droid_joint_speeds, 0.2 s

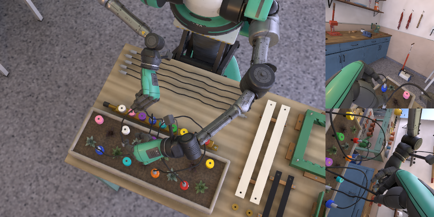R joints 143 32 -111 112 61 -61 16, 575 -50 327, 69 -46 -55, 55 83 0, 0, tips 14 41 126, 16 56 127, 7 45 66, -10 42 59, -22 41 53. L joints 104 19 -80 45 134 -59 0, 668 -24 290, -31 -69 -65, -85 51 -13, 12, tips 15 -28 124, 16 -66 126, 6 -44 74, -10 -40 66, -22 -40 59. Torso joints 207. Base. Camera 902 270 1413, -31 -20 -93, -40 92 -7

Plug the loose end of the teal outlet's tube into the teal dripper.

[0.01, -0.01, 0.01, 0.00, 0.01, -0.01, 0.00, 1.00, 0.000, 0.000, 0.000, 0.000, 0.000, 0.000, 0.000, 0.000, 0.000, 0.000, 0.000, 0.000, 0.000, 0.000, 0.000, -0.04, -0.32, -0.10, -0.42, 0.41, -0.18, -0.40, 0.88, 0.000, 0.000, 0.000, 0.000, 0.000, 0.000, 0.000, 0.000, 0.000, 0.000, 0.000, 0.000, 0.000, 0.000, 0.000, -0.004, 0.000, 0.000, 0.00]
